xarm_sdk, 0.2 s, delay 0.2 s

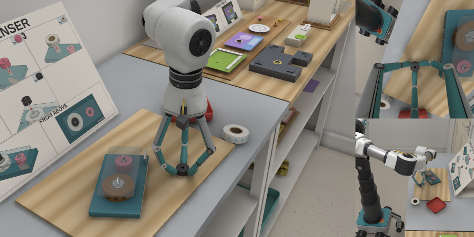R 442 -15 22, 0 0 -100, 100 3 0, 25, tips 0 -18 199, 17 10 199, -17 9 199. Camera 73 537 592, 47 -68 -56, -81 -58 2
arm.set_servo_cartesian([441.6, -14.9, 22.1, 180.0, 0.2, 91.7])
arm.set_gripper_position(123)
arm.move_thumb(0.0, -18.4, 198.5)
arm.move_index(16.8, 10.0, 198.8)
arm.move_middle(-16.8, 9.2, 198.7)

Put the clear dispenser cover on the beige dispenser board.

arm.set_servo_cartesian([447.7, -2.6, 75.3, 180.1, 0.0, 76.0])
arm.set_gripper_position(226)
arm.move_thumb(0.0, -31.8, 198.5)
arm.move_index(27.4, 16.5, 198.8)
arm.move_middle(-27.9, 15.8, 198.7)
